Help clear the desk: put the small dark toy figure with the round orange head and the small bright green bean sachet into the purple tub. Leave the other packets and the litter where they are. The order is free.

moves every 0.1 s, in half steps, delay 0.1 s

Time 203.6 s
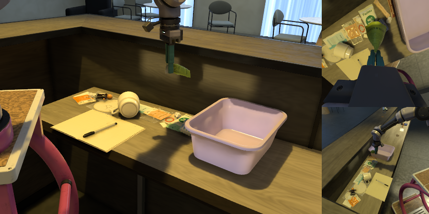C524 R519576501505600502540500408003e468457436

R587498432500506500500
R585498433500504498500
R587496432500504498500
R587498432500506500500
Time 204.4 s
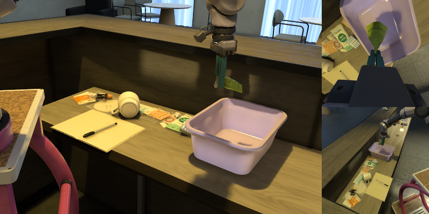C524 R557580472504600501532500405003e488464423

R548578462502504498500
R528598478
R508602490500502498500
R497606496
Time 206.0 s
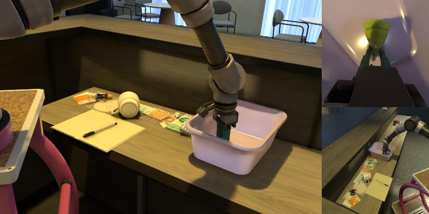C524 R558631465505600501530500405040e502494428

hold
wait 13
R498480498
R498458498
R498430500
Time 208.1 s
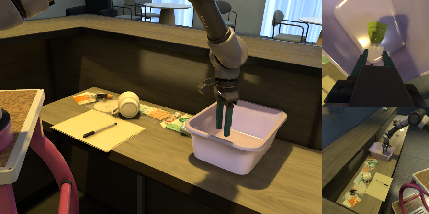C524 R555607467505600502532500405038e495476426

R442430550500484500497
R430452562500480500500
R424472570500476500497
R420488572500476500500
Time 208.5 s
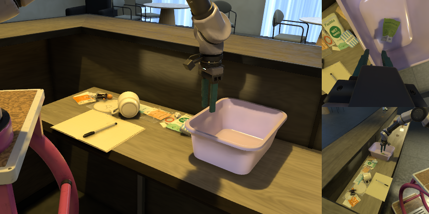C524 R542597480505600503545500411032e486467430

R418494573500476500497
R418498573500476500500
R420498572502476500500
R418498573502476500500
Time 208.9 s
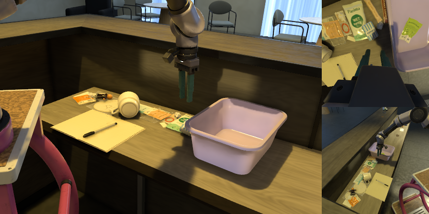C524 R524596496505600504561500421029e477466437

R418498571500476500500
R420498570500476500500
R420498572502474500497
R418498571502474500500
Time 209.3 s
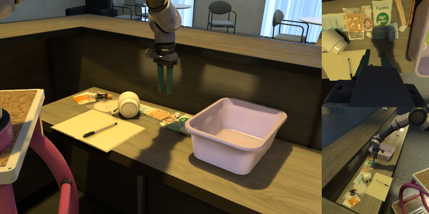C524 R507596512504600505575500433029e469468445

R420496570502476500500
R420496570500476500500
R418498573500476500500
R418498573502476500500
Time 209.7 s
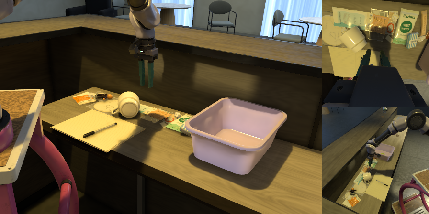C524 R489596527503600506586500448026e461472452

R420498570502476500500
R419502568502476500500
R420506570502476500500
R422514570502476498500
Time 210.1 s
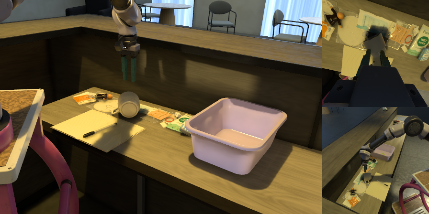C524 R472597543502600507594501465026e453479460

R422520570502476500500
R421528568502476500500
R425536565502478500500
R430540560500484500500
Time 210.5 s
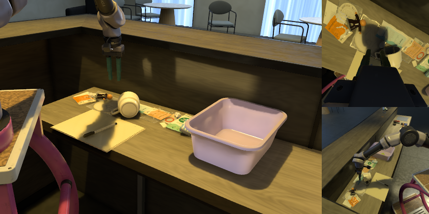C524 R455604558501600508598500482026e444493468

R441540552500488500500
R454532537
R472522524502498500500
R486510511
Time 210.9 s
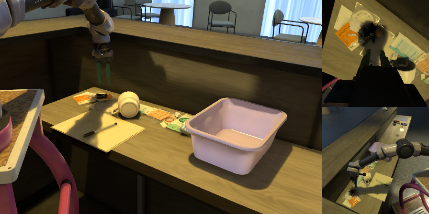C524 R445611567501600508599500487026e437508473

hold
hold
hold
R500514500
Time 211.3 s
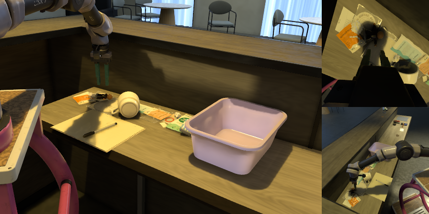C524 R445612568501600508599500487026e437509474

R500532502
R500554502
R499564504502500500500
R499558504
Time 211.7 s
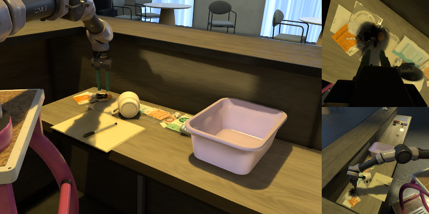C524 R445623569501600508599500487026e436520475

R500544502
R500532500
R500524500
R500510500
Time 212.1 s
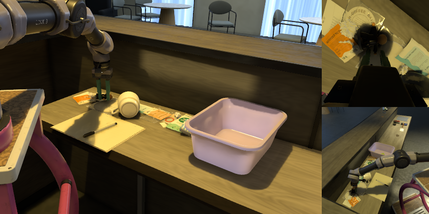C524 R445631569501600509599500487026e435529475

R500502498
hold
R500496498500500500474
hold
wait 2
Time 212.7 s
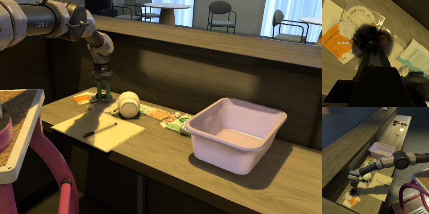C524 R445632569501600509599500487026e435530475

hold
hold
hold
hold
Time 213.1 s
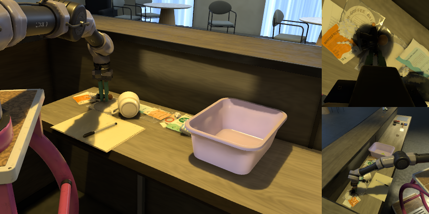C524 R445632569501600509599500487011e435530475

hold
hold
R498484498
R499468496
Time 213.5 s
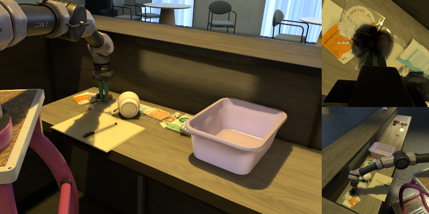C524 R445632569501600509599500487011e435529475

R498446492
R497432486
R497422482
R496426478
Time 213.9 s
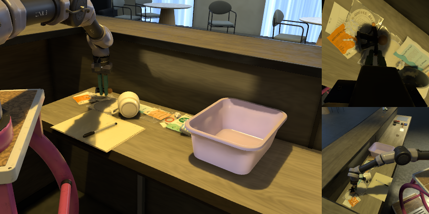C524 R445620568501600509599500487011e437512474

R496442480
R497462486
R498480492
R499490496
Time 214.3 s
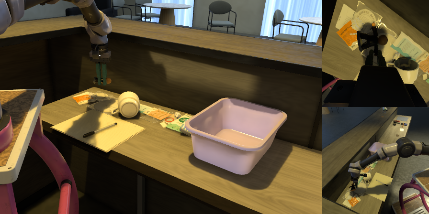C524 R444610565501600509599500487011e437502472

hold
hold
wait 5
R512488490
R528478478
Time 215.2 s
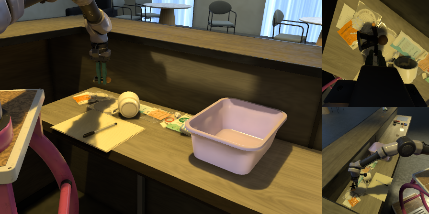C524 R445609564501600509599500487011e438501472

R549466466
R561458456
R575456447e556440465
R579458444500502500500
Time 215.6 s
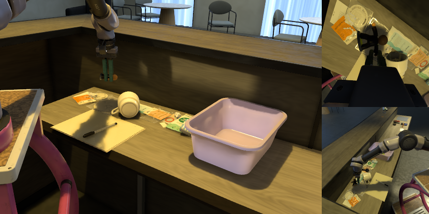C524 R456602557501600509599500487011e447489466

R585462443
R585468443
R586476441
R586482441500502500500
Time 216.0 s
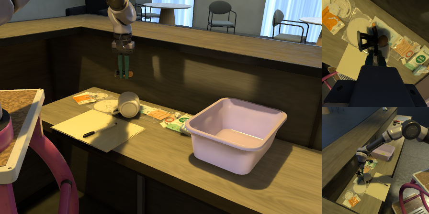C524 R475595545501600509599501486011e459479457

R586488441
R588494438
R588496440
R588498440500502500500
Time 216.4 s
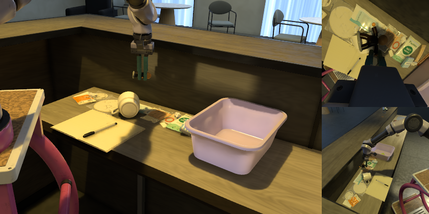C524 R494594532501600509599501486011e470475449

R588498440
R586496441
R588496440500502498500
R588496440
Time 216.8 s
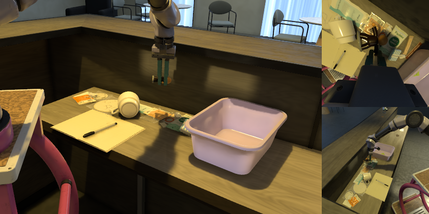C524 R514594519501600509599501485011e480475441

R586498441
R588498440
R588498440500502500500
R588496440
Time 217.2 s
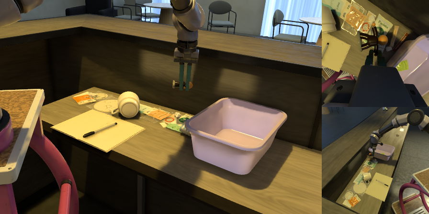C524 R533594507501600509599500484011e490476432

R586496441
R586496441
R586502441500502498500
R587506443
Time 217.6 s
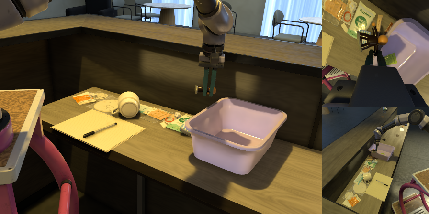C524 R553594494501600509599500483010e499481424

R581522446
R574544449
R558568460500502500500
R540584474
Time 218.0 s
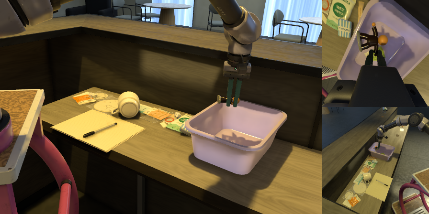C524 R570601483501600509598500482010e507493420

R520596486
R507594495
R500580498
R498560500
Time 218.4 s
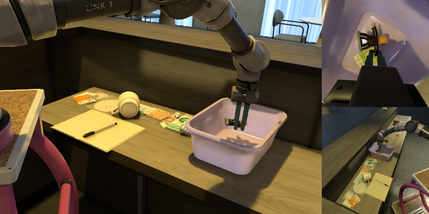C524 R574622480501600509598500481010e510509421

R498542500
R500528500
R498512500
R498502500
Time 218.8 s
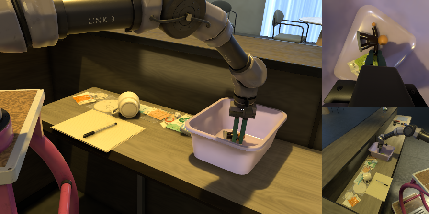C524 R574631480501600509598500481010e510515421

hold
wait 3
R498496498500500500520
hold
hold
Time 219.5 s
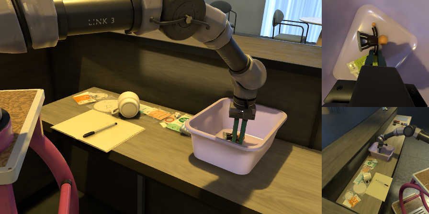C524 R574631480502600509598500481010e510515421

hold
hold
hold
R500496500
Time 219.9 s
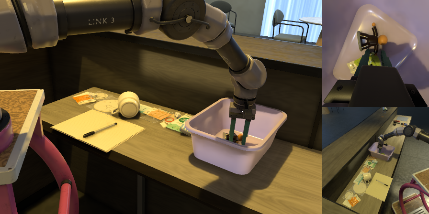C524 R574631480502600509598500481030e510515421

R500484500
R498468500
R498446500
R498430498
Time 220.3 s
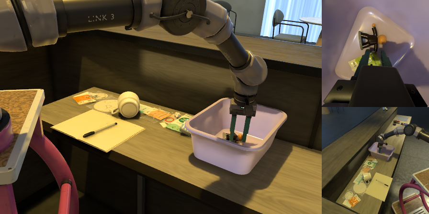C524 R574625480502600509598500481030e510510421

R498412498
R496400499
R491394496
R484396489
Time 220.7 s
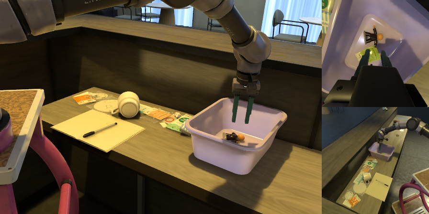C524 R574605480502600509598500481030e508494418

R474404481
R467420476
R467442478
R475464485
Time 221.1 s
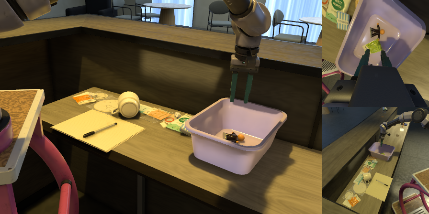C524 R568588475502600509598500481030e503477413

R486482492
R493494497
hold
hold
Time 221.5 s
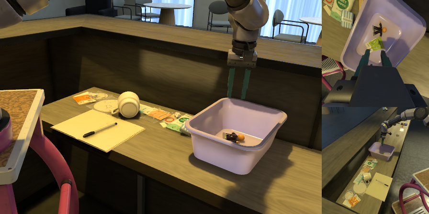C524 R566586474502600509598500481030e502474412

hold
hold
hold
hold
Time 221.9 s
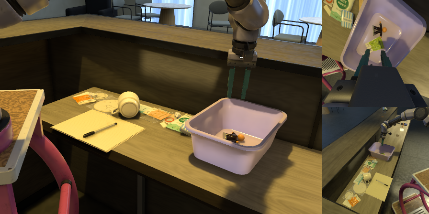C524 R566586474501600509598500481030e502474412

hold
hold
hold
hold
